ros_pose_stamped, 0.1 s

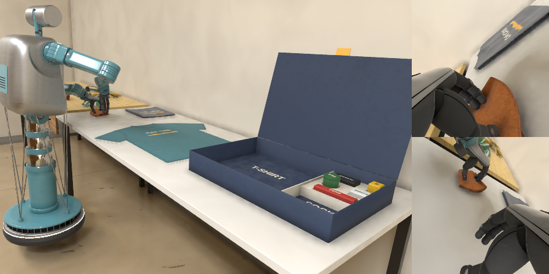R 356 -160 98, 0 0 -100, 68 73 0, 49, tips 15 15 124, 21 79 125, 4 78 125. L 459 117 37, 27 5 -96, -95 -15 -27, 38, tips 15 -21 124, 21 -74 125, 4 -74 125. Base. Camera -680 -1990 506, 71 65 -27, 68 -73 5
right_pose: {position: {x: 0.3564, y: -0.1596, z: 0.0975}, orientation: {x: -0.366, y: -0.930, z: 0.002, w: 0.001}}
right_gripper: {position: 0.0485}
right_thumb: {thumb_x: 0.0154, thumb_y: 0.0150, thumb_z: 0.1242}
right_index: {index_x: 0.0211, index_y: 0.0785, index_z: 0.1250}
right_middle: {middle_x: 0.0042, middle_y: 0.0785, middle_z: 0.1253}
left_pose: {position: {x: 0.4589, y: 0.1173, z: 0.0374}, orientation: {x: -0.754, y: 0.642, z: -0.088, w: 0.106}}
left_gripper: {position: 0.0381}
left_thumb: {thumb_x: 0.0154, thumb_y: -0.0205, thumb_z: 0.1242}
left_index: {index_x: 0.0210, index_y: -0.0736, index_z: 0.1254}
left_middle: {middle_x: 0.0043, middle_y: -0.0736, middle_z: 0.1250}
base: {forward: 0.0000, left: 0.0000, turn_left: 0.000}

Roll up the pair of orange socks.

left_pose: {position: {x: 0.4591, y: 0.1174, z: 0.0370}, orientation: {x: -0.754, y: 0.642, z: -0.088, w: 0.105}}
left_gripper: {position: 0.0301}
left_thumb: {thumb_x: 0.0154, thumb_y: -0.0245, thumb_z: 0.1243}
left_index: {index_x: 0.0210, index_y: -0.0686, index_z: 0.1254}
left_middle: {middle_x: 0.0043, middle_y: -0.0686, middle_z: 0.1250}
